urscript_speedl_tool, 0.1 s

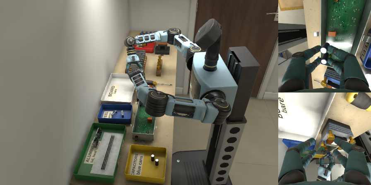R -67 927 1309, 13 82 -56, 97 0 23, 46, tips 18 -31 131, 19 31 131, -19 31 131, -19 -31 131. L 23 960 1049, 34 94 -4, -93 34 11, 12, tips 19 14 130, 19 -15 130, -19 -14 130, -19 14 130. Base. Camera 1069, -3 64 77, 100 5 0

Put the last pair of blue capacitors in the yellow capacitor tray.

speedl(in_tool([0.000, 0.000, 0.000, 0.00, 0.00, 0.00]), a=5) # right
rq_move(149) # right
set_thumb([0.000, 0.000, 0.000]) # right
set_index([0.000, 0.000, 0.000]) # right
set_middle([0.000, 0.000, 0.000]) # right
set_ring([0.000, 0.000, 0.000]) # right
speedl(in_tool([0.205, 0.039, -0.015, -0.07, -0.33, -0.99]), a=5) # left
rq_move(255) # left
set_thumb([0.000, 0.000, 0.000]) # left
set_index([0.000, 0.000, 0.000]) # left
set_middle([0.000, 0.000, 0.000]) # left
set_ring([0.000, 0.000, 0.000]) # left
set_base([0.000, 0.000, 0.00])
